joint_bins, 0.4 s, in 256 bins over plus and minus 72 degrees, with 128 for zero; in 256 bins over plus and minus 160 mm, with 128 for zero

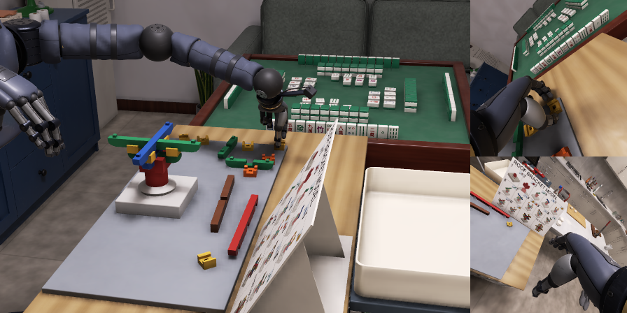R joints 93 77 -51 123 87 -99 43, 424 -334 329, 0 0 -100, 100 0 0, 96, tips 15 -12 123, 21 106 124, 4 106 125, -13 107 122, -28 104 102. L joints 87 29 -107 42 65 -90 113, 669 440 41, 0 4 -100, 11 -99 -4, 37, tips 15 -21 125, 23 -72 125, 6 -73 125, -10 -40 66, -21 -39 59. Torso joints 609. Camera 1033 -1199 743, -26 87 -41, 96 28 -2

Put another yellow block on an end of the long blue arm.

128 128 128 128 128 128 128 255 128 128 128 128 128 128 128 128 128 128 128 128 128 128 128 126 127 128 126 128 129 128 101 128 128 128 128 128 128 128 128 128 128 128 128 128 128 128 128
